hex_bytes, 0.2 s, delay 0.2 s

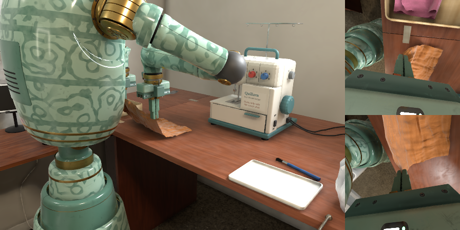R -64 314 968, 2 100 0, 79 -2 61, 2. L -210 324 1155, 0 100 0, 79 0 61, 2. Base. Camera 416, 0 31 95, 100 0 0

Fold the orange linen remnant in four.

8058D380784880B7E0F7180B8D57E685087E7FFF70800800800
